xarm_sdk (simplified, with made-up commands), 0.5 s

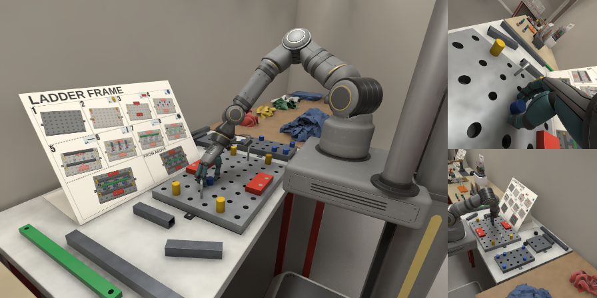R 400 192 16, 1 0 -100, 26 97 0, 35, tips 13 15 104, 20 64 106, 5 63 105. Base. Camera 35 748 388, 46 -81 -37, -86 -51 3
arm.set_servo_cartesian([400.1, 192.1, 15.7, 179.8, 0.3, 165.0])
arm.set_gripper_position(373)
arm.move_thumb(12.7, 15.3, 104.4)
arm.move_index(20.3, 63.7, 105.7)
arm.move_middle(4.9, 62.9, 104.9)
base.move(0.0, 0.0, 0.0)

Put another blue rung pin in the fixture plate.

arm.set_servo_cartesian([407.3, 155.7, 56.8, 179.8, 0.3, 159.2])
arm.set_gripper_position(377)
arm.move_thumb(12.2, 15.5, 104.4)
arm.move_index(20.2, 62.9, 105.7)
arm.move_middle(4.9, 62.8, 104.9)
base.move(0.2, 0.2, 0.0)
